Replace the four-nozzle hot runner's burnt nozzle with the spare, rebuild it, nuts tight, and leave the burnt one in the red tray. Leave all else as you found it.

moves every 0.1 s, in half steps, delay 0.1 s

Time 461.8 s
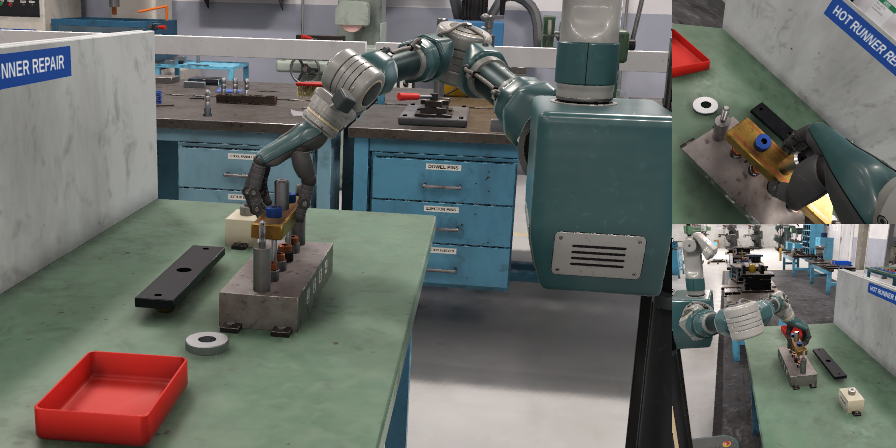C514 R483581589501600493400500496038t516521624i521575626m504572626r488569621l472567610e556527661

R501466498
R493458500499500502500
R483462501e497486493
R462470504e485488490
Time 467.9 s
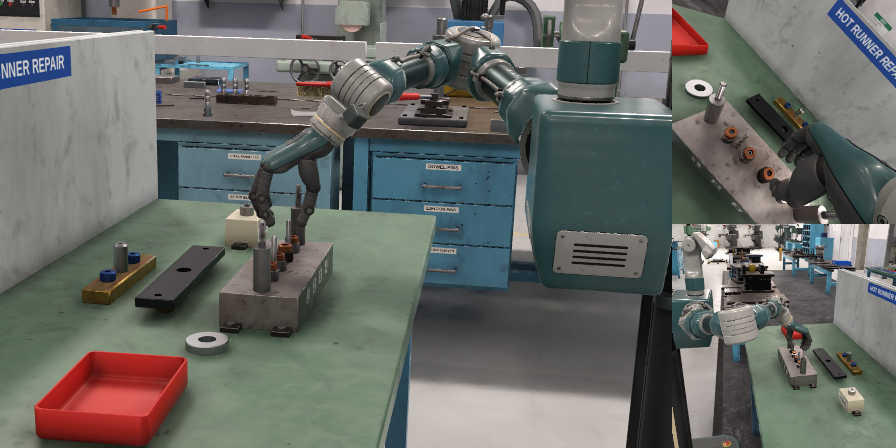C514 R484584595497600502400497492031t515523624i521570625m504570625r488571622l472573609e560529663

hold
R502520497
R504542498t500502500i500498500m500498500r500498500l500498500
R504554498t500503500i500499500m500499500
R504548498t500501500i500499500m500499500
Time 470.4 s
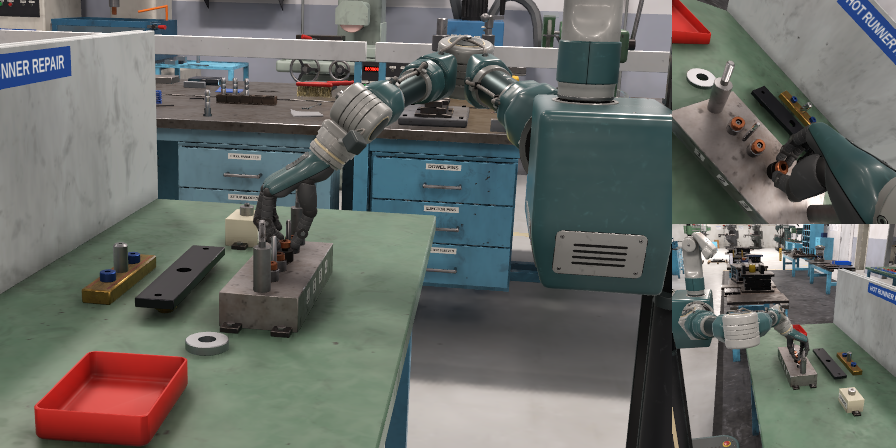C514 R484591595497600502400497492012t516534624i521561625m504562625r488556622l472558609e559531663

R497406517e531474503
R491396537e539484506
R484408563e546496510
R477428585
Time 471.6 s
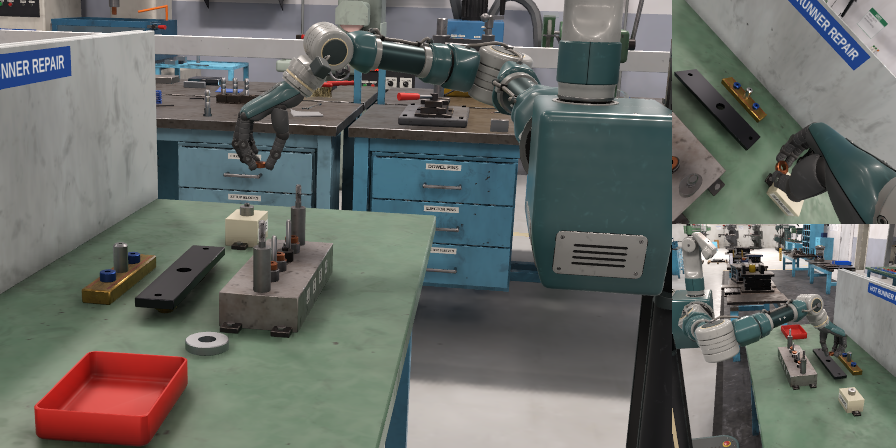C514 R471574647498600502400498492012t516534624i521561625m504562625r488556622l472558609e576537668

R475552600
R477554592
R482548574
R489538552
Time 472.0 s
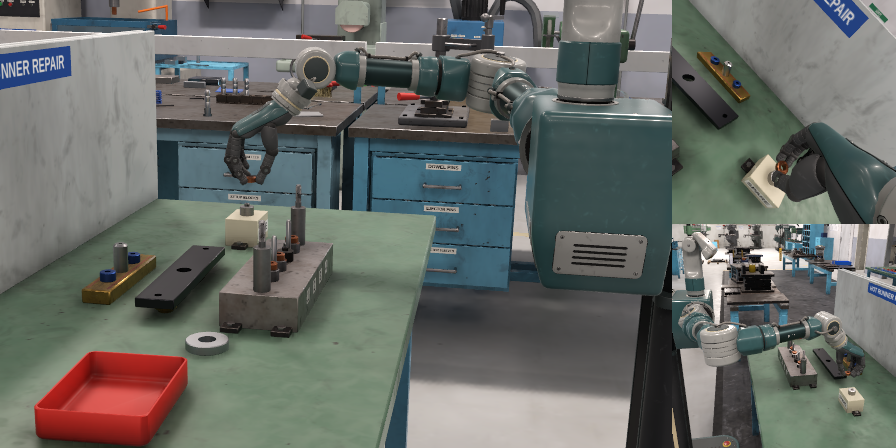C514 R466585666498600501400498492012t516534624i521561625m504562625r488556622l472558609e573540668

R494522529502500504500
R498510511
hold
Rt500512497i500492498m500494498
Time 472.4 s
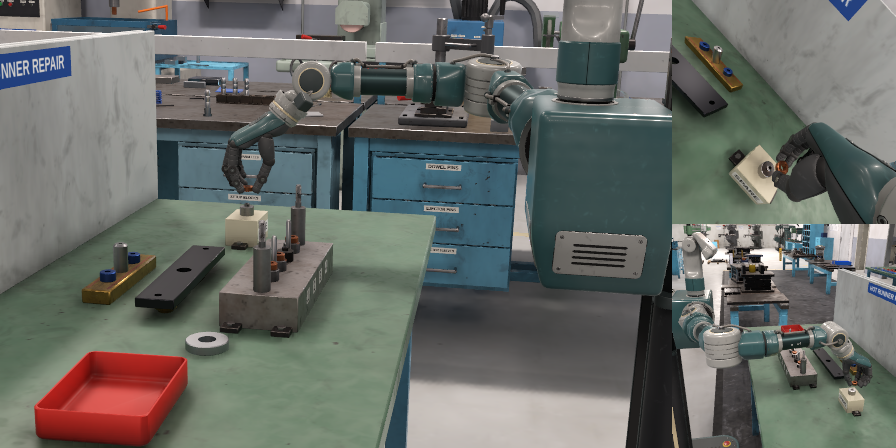C514 R465588670496600502400496492012t516534624i521561625m504562625r488556622l472558609e573541668

hold
hold
hold
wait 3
R500516488
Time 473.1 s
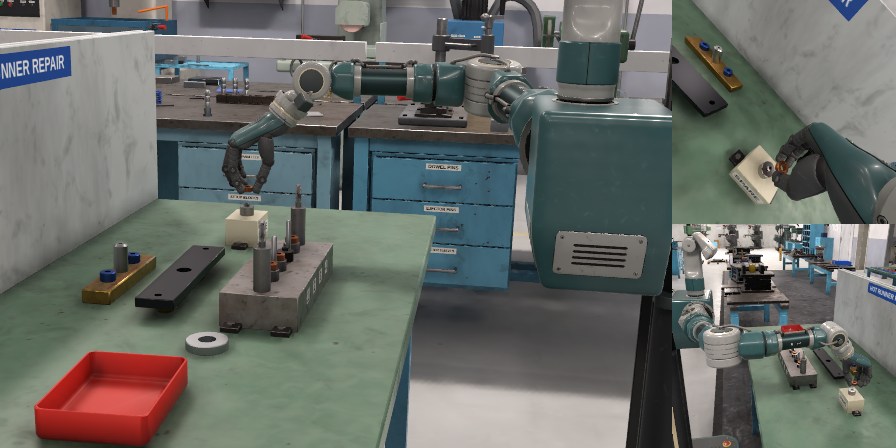C514 R465588670496600502400496492012t516534624i521561626m504561625r488556622l472558609e573541668

R499532483e496500500
R501538484
R501526491500502500500
hold
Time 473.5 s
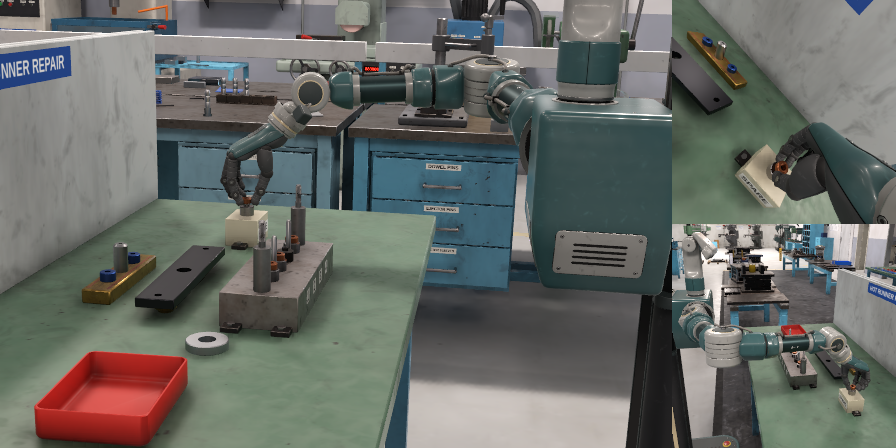C514 R464594668496600502400496492012t516534624i521561625m504561625r488556622l472558609e572541668

R504508498
Rm501496499
hold
hold
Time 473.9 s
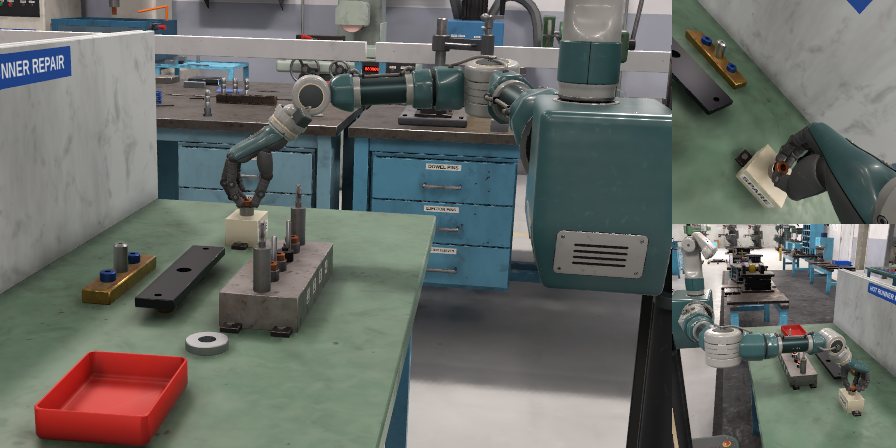C514 R464594668496600502400496492012t516534624i521560625m504561625r488556622l472558609e572541668

R504490498
R504474498
R501462498
R502464497
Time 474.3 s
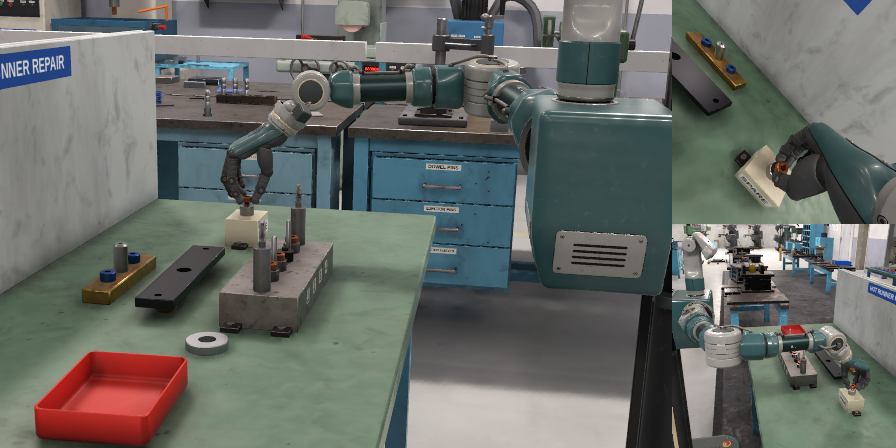C514 R464591668497600502400497492012t515534624i522560626m504561625r488556622l472558609e572541668

R502476497
hold
hold
hold
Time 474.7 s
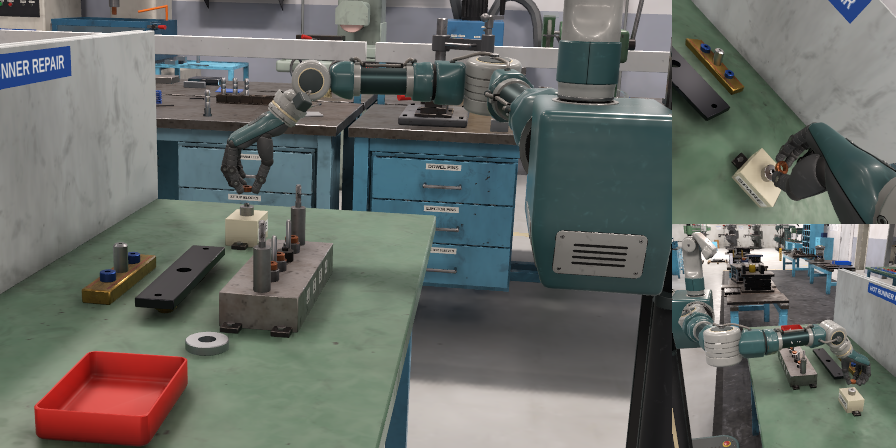C514 R464588668497600502400497492012t515534624i522560626m504561625r488556622l472558609e572540668

hold
R502516497
R499534497
R501540498
R501528498
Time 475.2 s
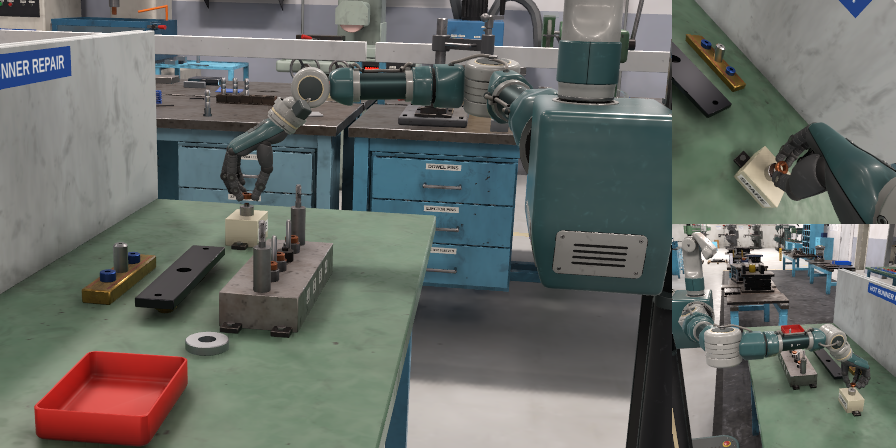C514 R464593668497600502400497492012t515534624i522560626m504561625r488556622l472558609e572542668

R504514498
hold
hold
hold
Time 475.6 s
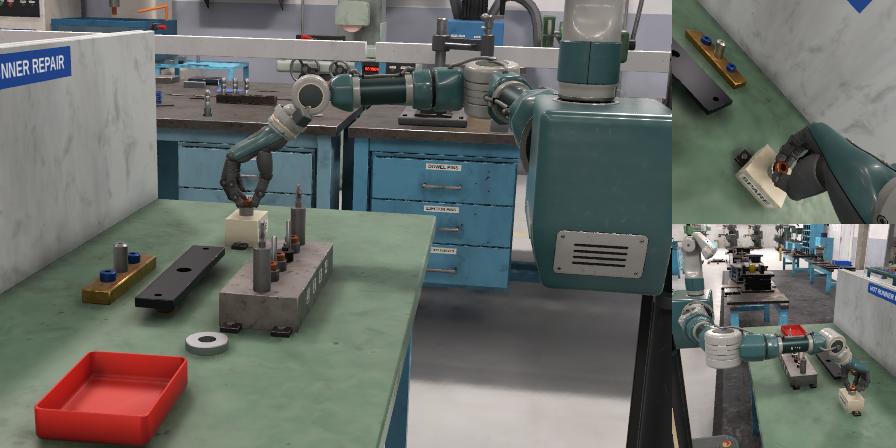C514 R464594668496600502400496492012t516534624i521560625m504561625r488556622l472558609e572542668

hold
Rt500506498i499496499m500497499
Rt500501500i500499500m500499500
Rt500499500i500501500m500501500r500501500l500501500
R502502497t500498500i500502500m500502500r500502500l500502500
Rt500498500i500502500m500503500r500503500l500503500
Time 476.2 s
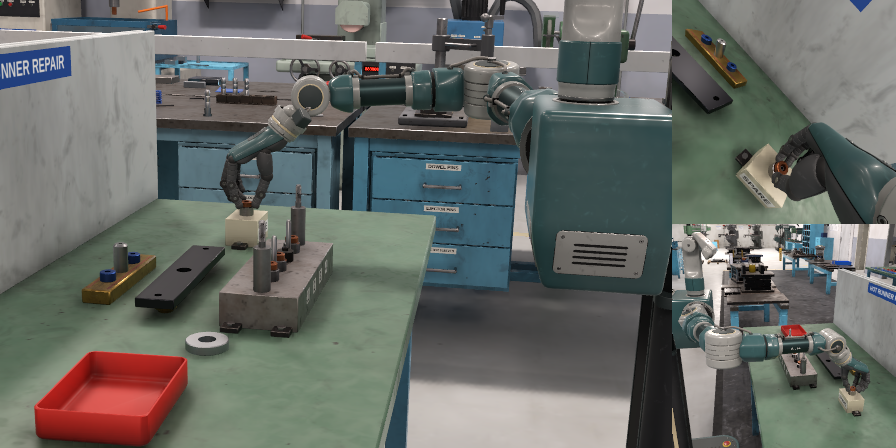C514 R464595668496600502400496492015t515532625i522562626m504562625r488556622l472559609e572542668

Rt500498500i500503500m500503500r500504500l500504500
Rt500491500i500509500m500509500r500513500l501510500
Rt500490500i500510500r500511500l500509500
Rt500493500i500506500m500504500r500509500l500509500
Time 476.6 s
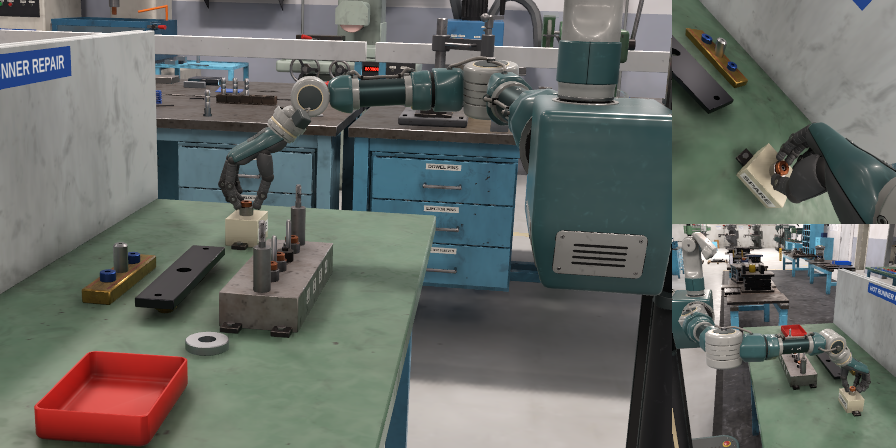C514 R464595668497600502400497492028t515526625i522568626m504569625r488566622l473567609e572542668

Rt500498500i500501500
Rt500501500
hold
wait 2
R502478497
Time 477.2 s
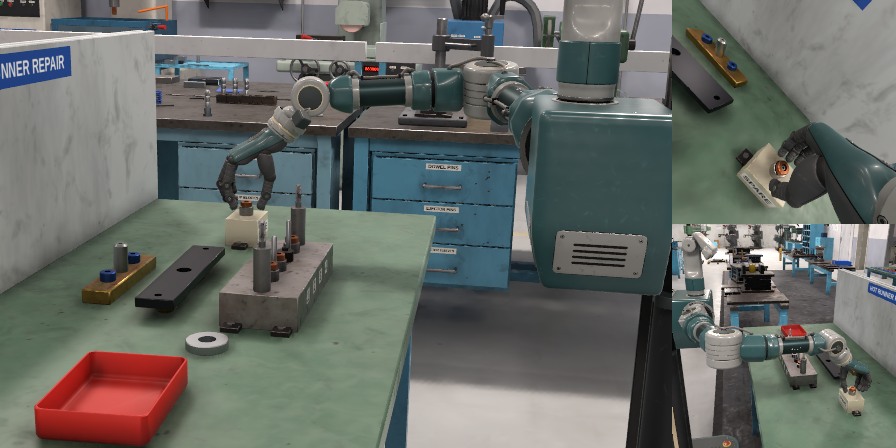C514 R464595668497600502400497492033t515523625i522571626m504571625r487572622l472573609e572542668

R503458495t500499500i499501500m500501500r500501500l500502500
R506440480e506484499
R510434461i500501500e508478498
R518436433e510484499
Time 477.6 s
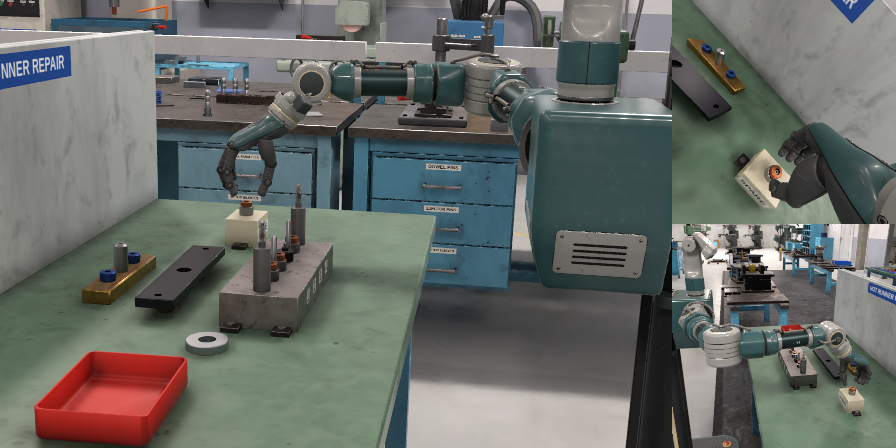C514 R465585664496600502400496493035t515522625i521572626m504572625r487572622l472575609e573539668

R526442414t500499500e512492500
R529452402498498499500e512492500
R529460398
R529468393
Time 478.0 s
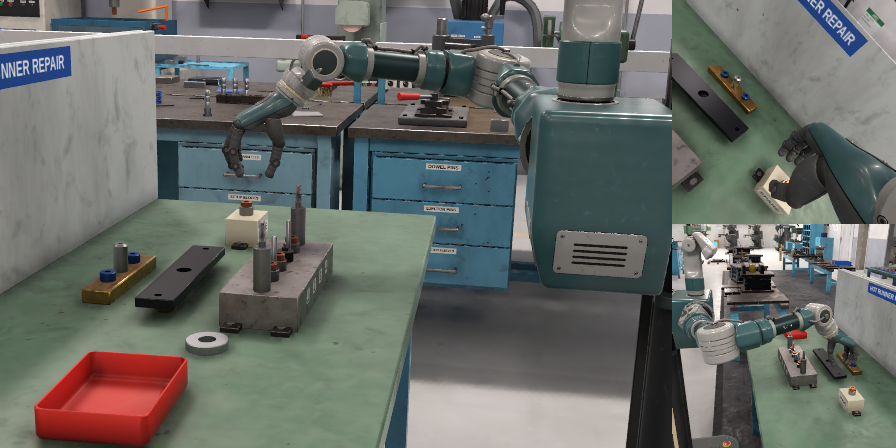C514 R470575647497600502400497492036t515521625i521572626m504572625r487573622l472575609e576537668

R530474392501500498500
R530482392
R530488392e485476493
R532494390
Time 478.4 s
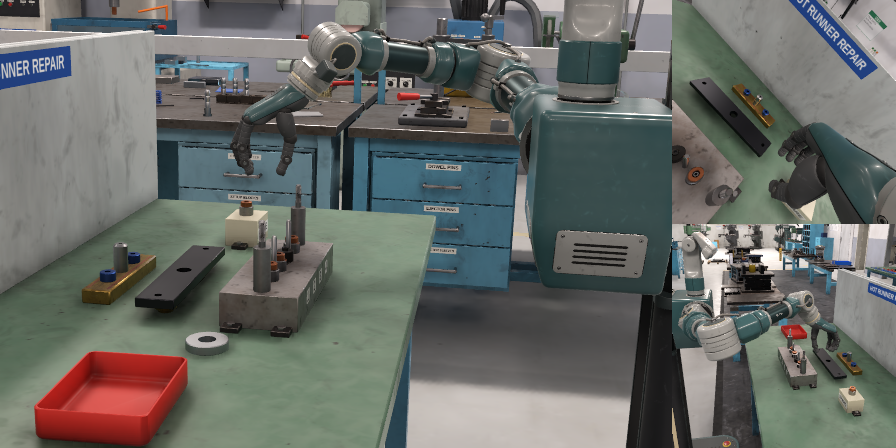C514 R476571626497600503400497492036t515521625i521572626m504572625r487573622l472575609e573534667

R533500391498500499500
R532514393
R529528398
R524546413
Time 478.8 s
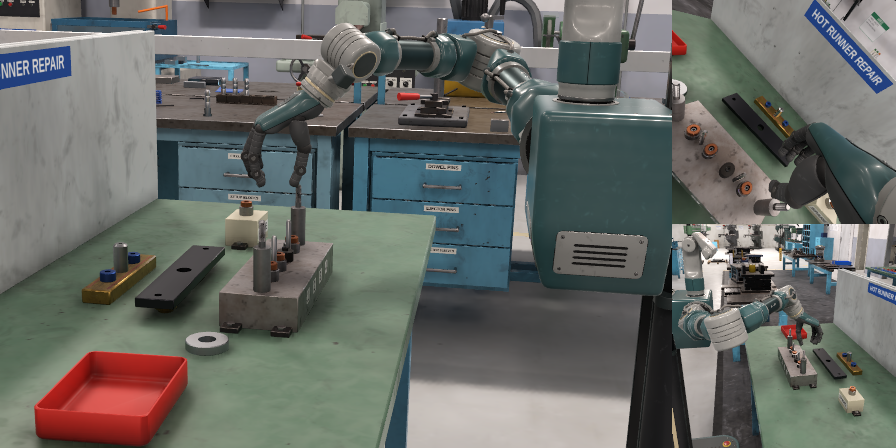C514 R482574605497600502400497492036t515521625i521572626m504572625r487573622l472575609e567529664

R519556432e463490488
R514556459499500497500
R508542479
R504524493
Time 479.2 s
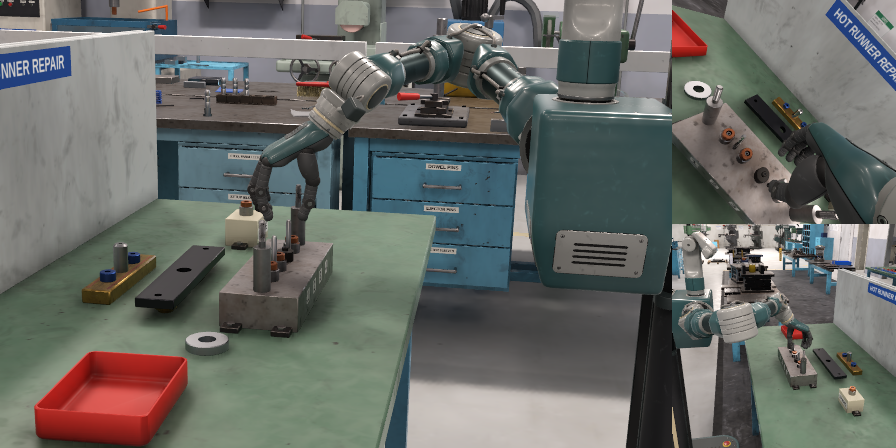C514 R485584595498600502400498492036t515521625i521572626m504572625r487573622l472575609e560528662

hold
R501500498
hold
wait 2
R502526497
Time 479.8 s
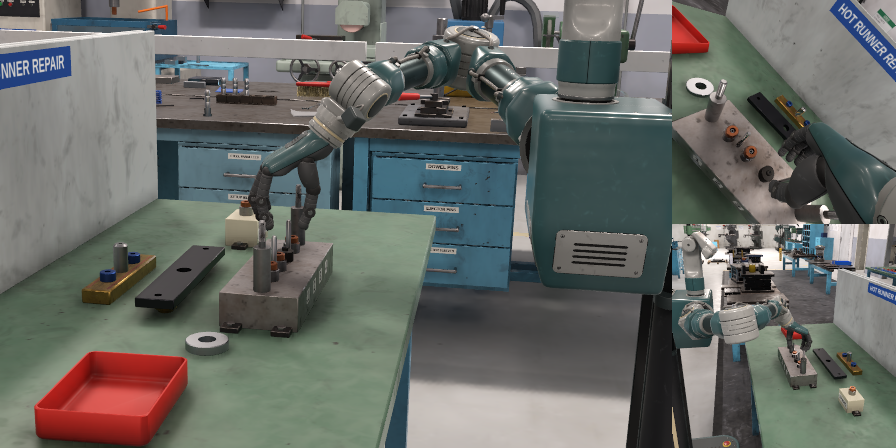C514 R485585595498600502400498492036t515521625i521572626m504572625r487573622l472575609e560528662

R502552497t500501500i500498500r500498500l500498500
R502564497t500506499i500496499m500498499
R502552497t500502500i500498500m500498500
R504530498
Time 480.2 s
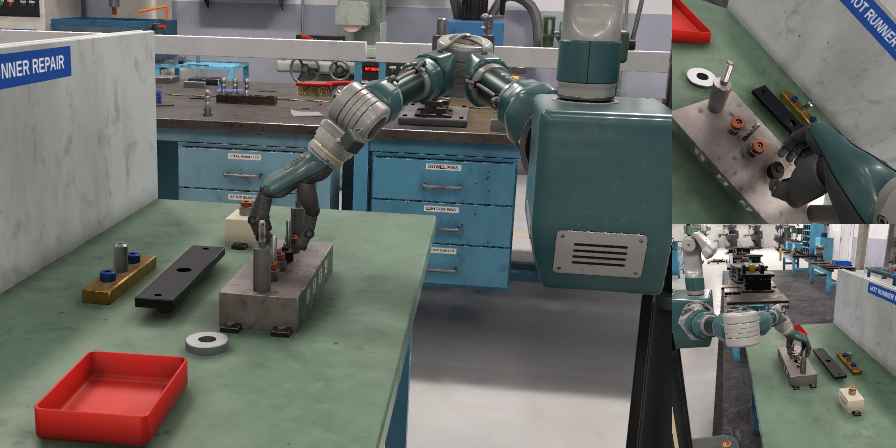C514 R484596595498600502400498492030t515525624i521569625m504571625r487571622l472573609e558533663

hold
hold
Rt500503500i500496500m500497500r500497500l500498500
Rt500505500i500494500m500495500r500495500l500495500
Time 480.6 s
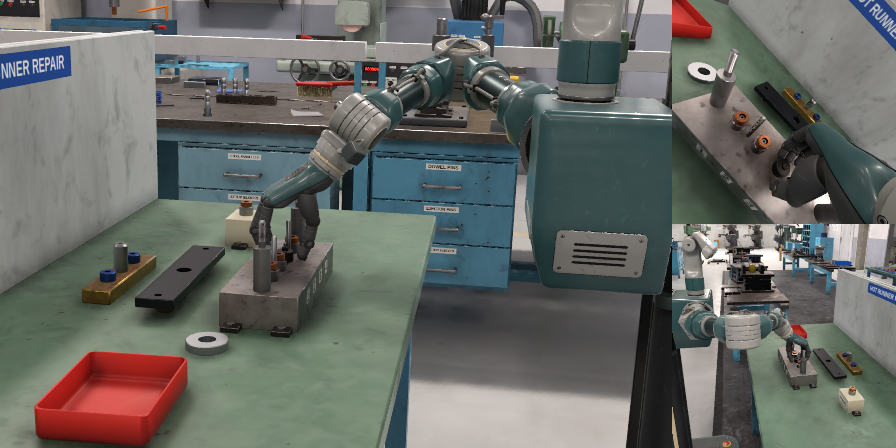C514 R485597595498600502400498492030t515524624i521569626m504570625r487570622l472573609e558533663

Rt500505500i500494500m500495500r500495500l500495500
Rt500505500i500494500m500495500r500495500l500495500
Rt500505500i500499500m500495500r500495500l500495500
R502500497t500503499i500496499m500499499r500494500l500494500
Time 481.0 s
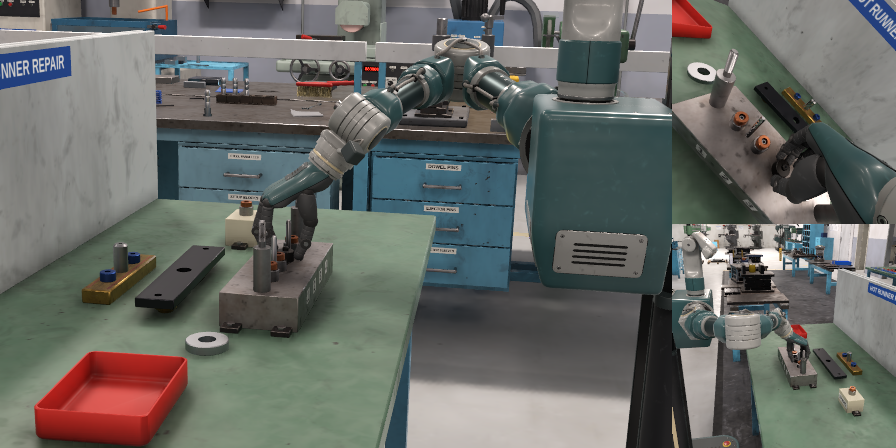C514 R485597595498600502400498492020t515529625i521564626m504564626r487563622l472566610e558533663

Rt501511496i499492497m500497498r500495500l500494500
Rt501518494i499488496m501495498
hold
Rr500499500
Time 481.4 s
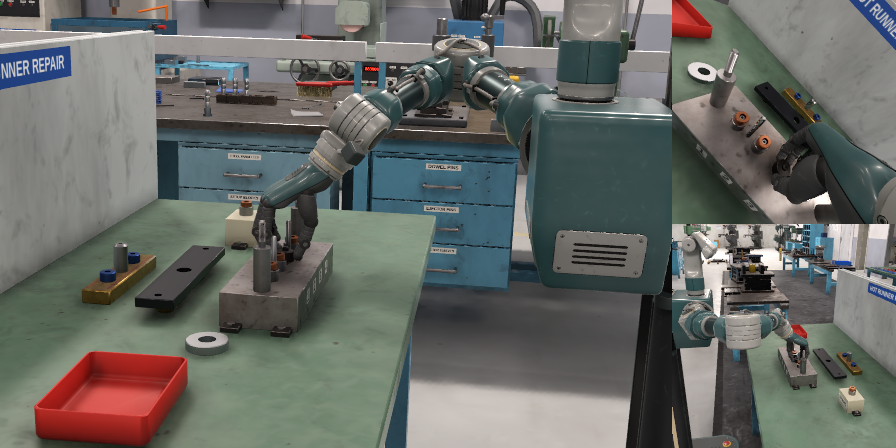C514 R485598595498600502400498492018t515531624i521563626m504565625r488558622l472560610e557533663

Rt502517495i499488497m500494498
hold
Rt502518494i499488496
hold
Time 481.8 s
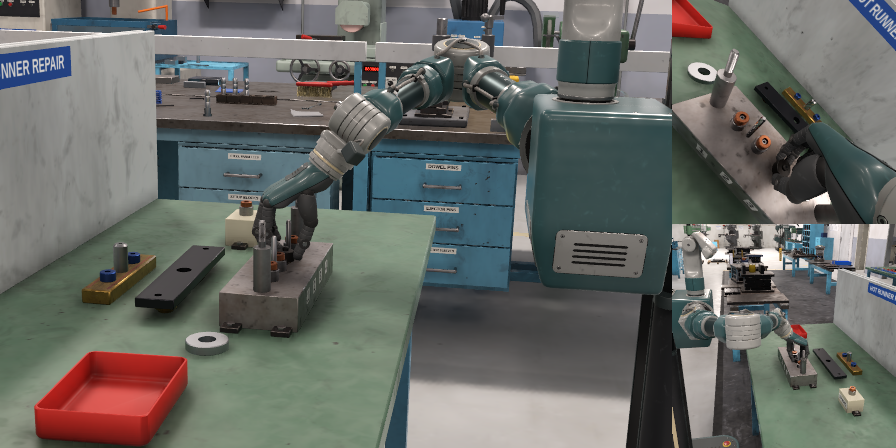C514 R485598595498600502400498492018t515531624i521563626m504564625r488558622l472560610e557533663

R501492498t502519494i500487496
R501478498e509488501
R501462498e513482501
R501456498e511480497
R501452498m501493497
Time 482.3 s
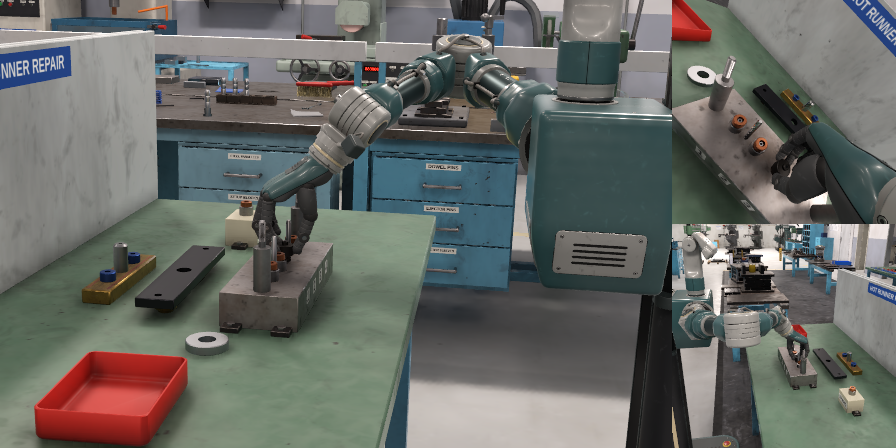C514 R485593595498600502400498492017t515531624i522563626m504565626r488558622l472560610e559530663

R501454498
R499442494
R497424489497500501500
R491410473493500500500
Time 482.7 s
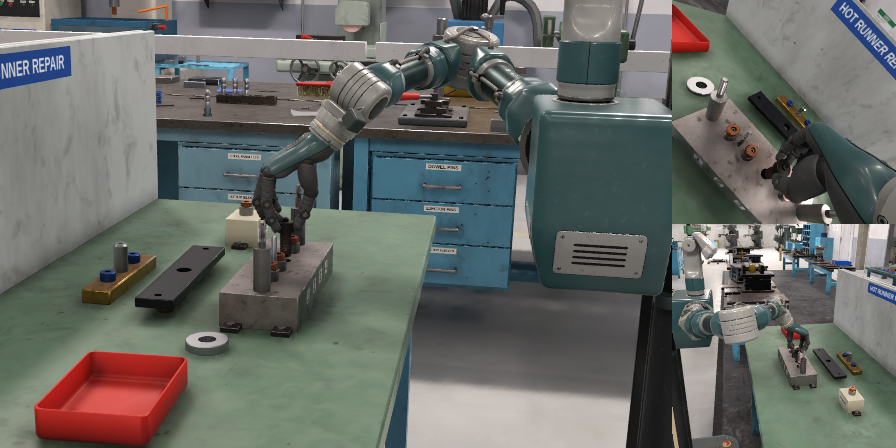C514 R484583595498600502400498492017t515531624i522562626m504565626r488558622l472560610e560527662

R486406451487502501500e483456478
R478418427483504501500e464450468
R470436408477506502500t503518494i498489496m500493497e451454462
R465458398475506503500e441466458
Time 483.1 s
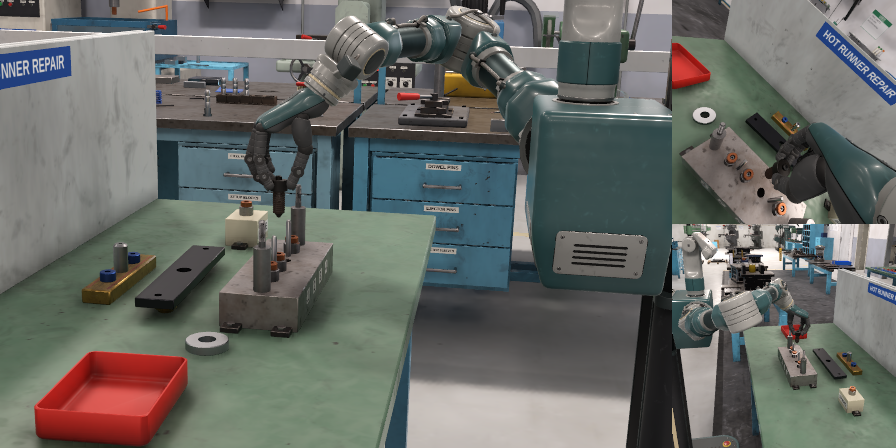C514 R481566584497600492400497494017t515531624i522562626m504565625r488558622l472560610e554517656

R466476393473506502500e436474455
R467492392473506502500e433484453
R465500390473506502500e430490449
R465510390473506502500e430498446
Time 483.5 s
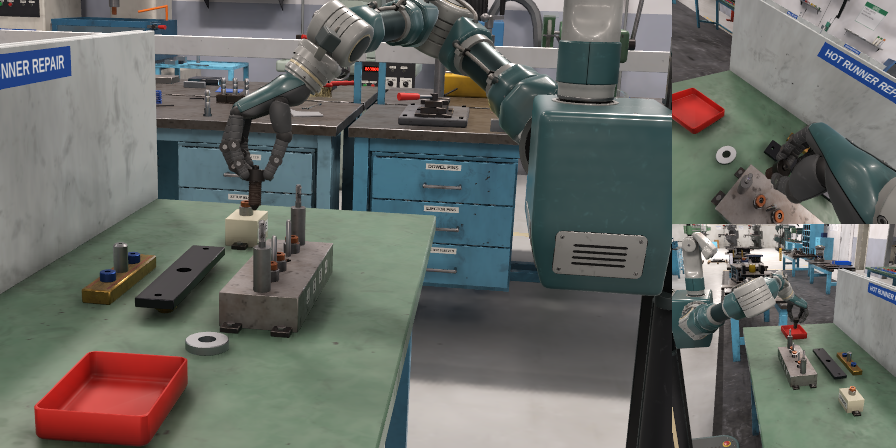C514 R474561562495597474400495499017t516531624i521563626m504564625r488558622l472560610e540513646

R465514390471506501500e429504444
R465520390471506501500e429512444
R467526392471506501500e430522442
R467530392474506500500e429532436
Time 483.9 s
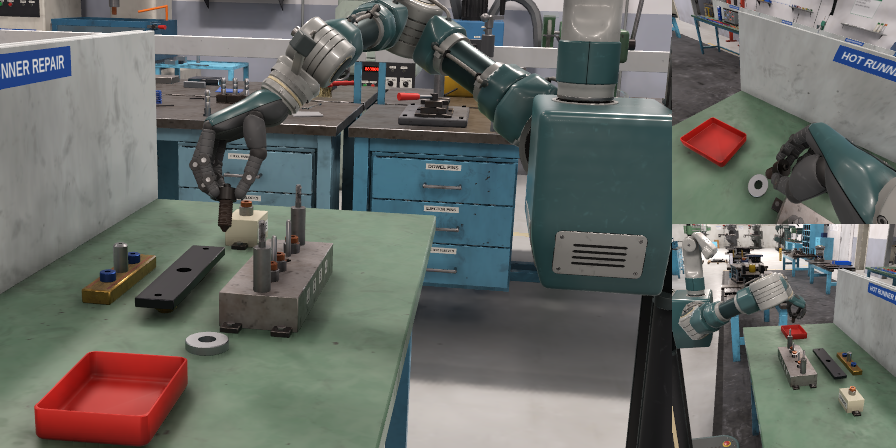C514 R466564539494590456400495504017t516531624i521563626m504564625r488558622l472560610e526514634

R466534393474506500500e432540436
R466536393472506499500e435548435
R466542396471506501500e438562437
R468546397474506500500e442570435
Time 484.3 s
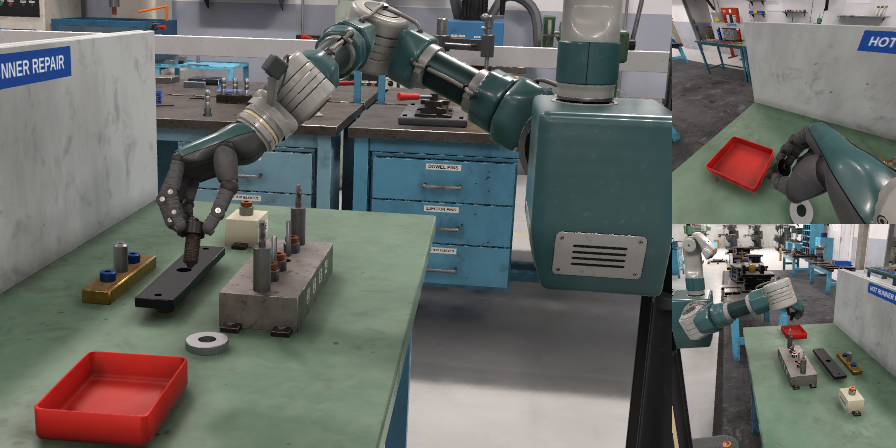C514 R459571517493580440400498509017t516531624i521563626m504564625r488558622l472560610e512523620

R469550400477504499500e446576428
R469550403479504499500e454574426
R472552409486502500500e463568424
R478550427492502502500e473554434
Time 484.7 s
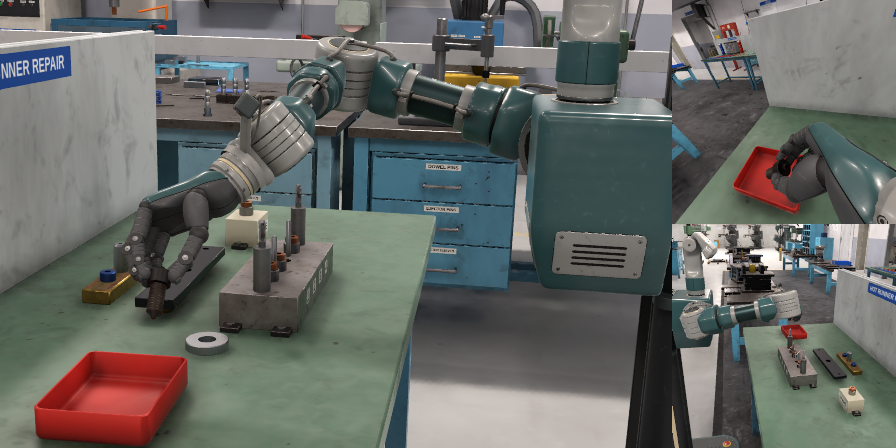C514 R452581497492570429401500512017t516531624i521563626m504564625r488558622l472560610e503537606

R486542451e483542452
R492530476e491530473
Re496516491
R500502500t501519494i499488496
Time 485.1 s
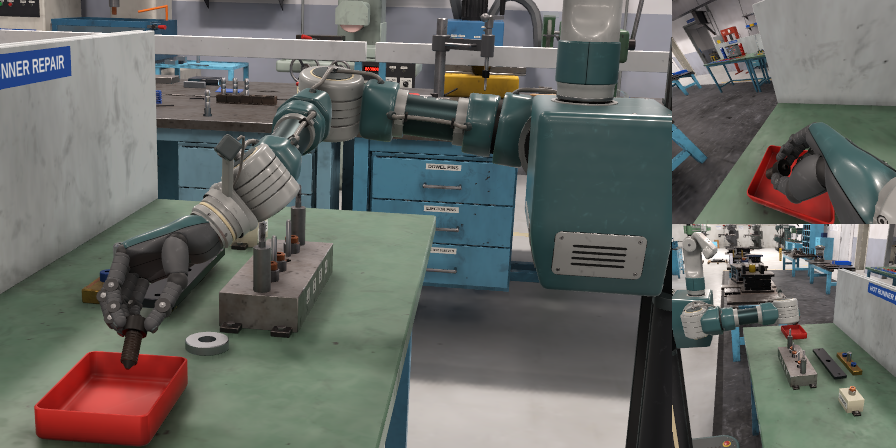C514 R449588488491568427401500512017t516531624i521563626m504564625r488558622l472560610e501543599

hold
hold
hold
hold
hold
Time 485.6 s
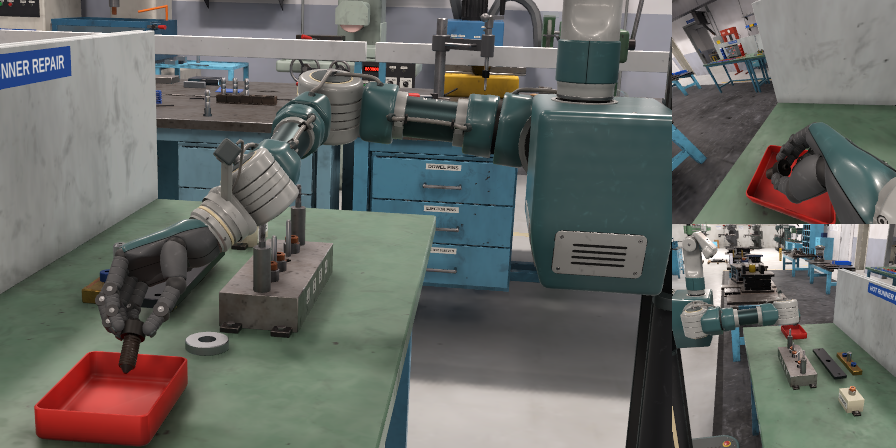C514 R449588488491568427401500512017t515531624i521563626m504564625r488558622l472560610e501543599

hold
R502500501
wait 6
R491498485
R479496473
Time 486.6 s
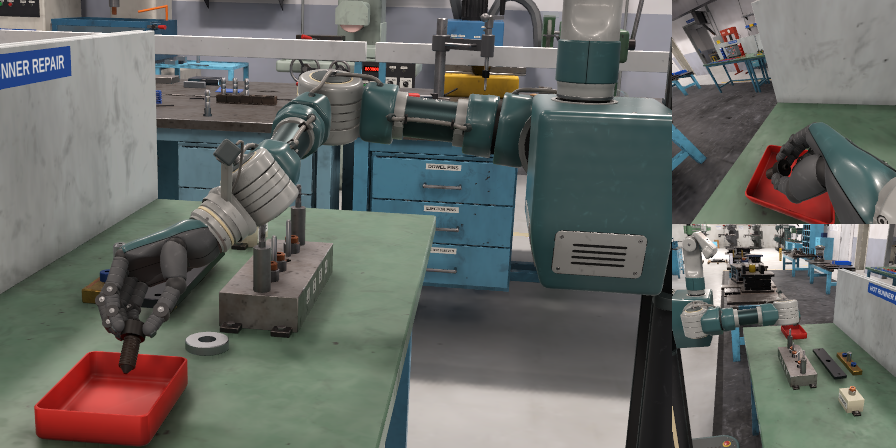C514 R449588488491568427401500512017t515531624i521563626m504564625r488558622l472560610e501543598

R473498464e495496459
R476500471
R487500483
hold
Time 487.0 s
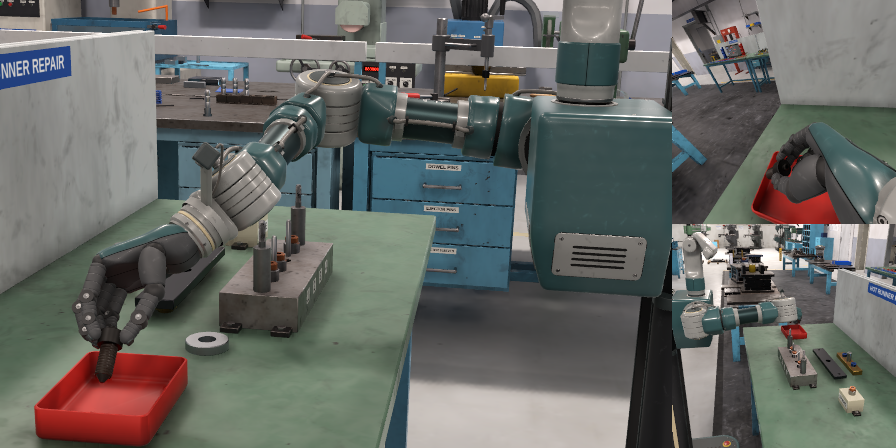C514 R444589482491568427401500512017t515531624i521563626m504564625r488558622l472560610e500543592

hold
hold
hold
R504516498498502499500
R505536496
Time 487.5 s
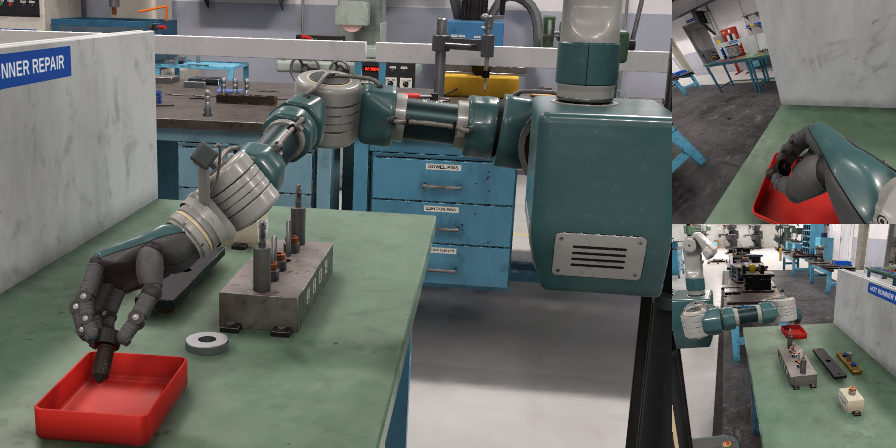C514 R444589482491568427401500512017t515531624i521563626m504564625r488558622l472560610e500544592

R508554495
R505556496
R506548499e499558497
R503534499t500514495i500491497m501495498
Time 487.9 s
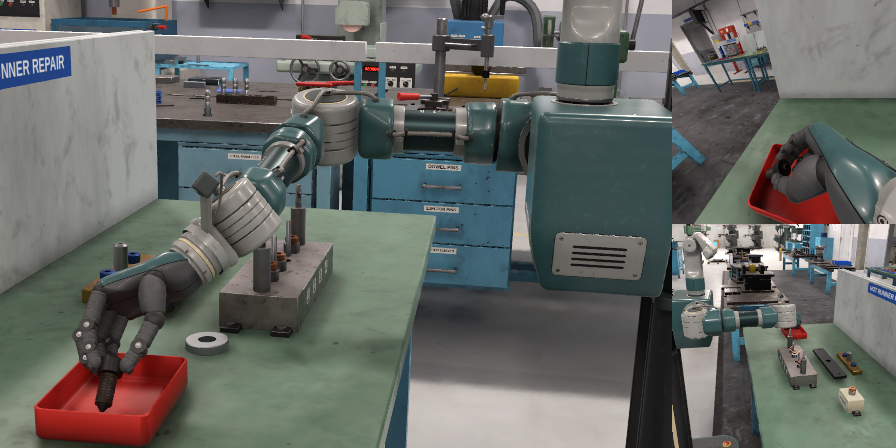C514 R445599481491568427401501513017t515531624i521563626m504564625r488558622l472560610e499554591

R502518501t500505499i500497499m500498499
Rt500499500i500501500m500501500r500501500l500501500
Rt501499500i499501500m500501500r500502500l500502500
Rt501499500i500502500m500502500r500503500l500503500
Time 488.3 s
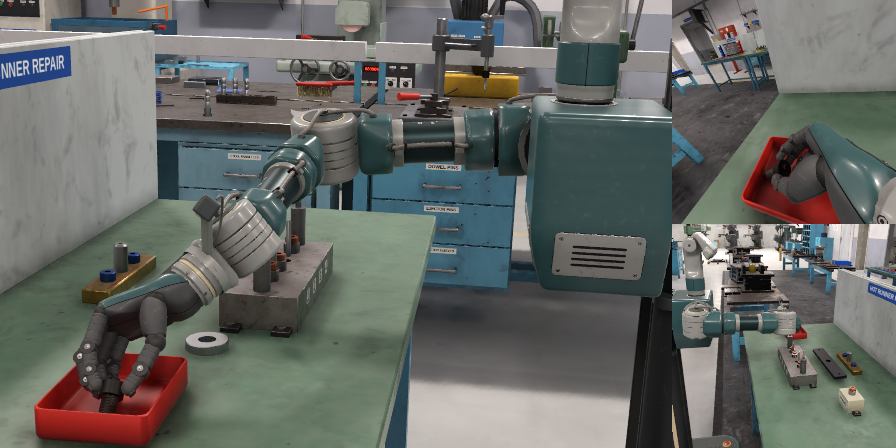C514 R445602481491568427401500513020t515529624i521564626m503566625r488558622l472560610e500557591

Rt500498500i500503500m500502500r500503500l500503500
Rt500494500i500507500m500506500r500509500l500509500
Rt500491500i500508500m500507500r500513500l500510500
Rt500493500m500504500r500511500l501510500
